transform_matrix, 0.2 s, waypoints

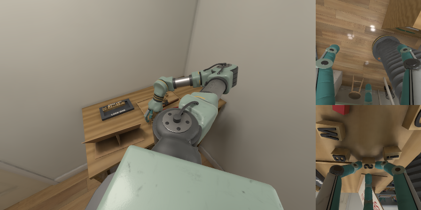R 205 -480 886, 22 28 -93, -40 90 18, 32, tips 0 -25 147, 21 13 147, -19 11 146. L 423 160 1088, 0 0 -100, 0 -100 0, 142, tips 0 82 147, 71 -41 147, -71 -41 147. Base. Head -74 43. Camera 46 -82 1414, 20 -70 -68, -96 -27 0
right matrix: -0.889 -0.404 0.217 0.205 -0.338 0.897 0.285 -0.480 -0.310 0.180 -0.934 0.886; gripper: 0.032; thumb: 0.000 -0.025 0.147; index: 0.021 0.013 0.147; middle: -0.019 0.011 0.146
left matrix: 1.000 0.001 -0.002 0.423 0.001 -1.000 0.002 0.160 -0.002 -0.002 -1.000 1.088; gripper: 0.142; thumb: 0.000 0.082 0.147; index: 0.071 -0.041 0.147; middle: -0.071 -0.041 0.147
base: 0.000 0.000 0.000
head: -1.292 0.751

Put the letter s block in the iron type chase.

right matrix: -0.891 -0.396 0.221 0.205 -0.330 0.901 0.282 -0.480 -0.310 0.178 -0.934 0.888; gripper: 0.016; thumb: 0.000 -0.023 0.146; index: 0.018 0.010 0.145; middle: -0.018 0.010 0.146
left matrix: 1.000 0.001 -0.001 0.423 0.001 -1.000 0.001 0.161 -0.001 -0.001 -1.000 1.088
base: 0.000 0.000 0.001
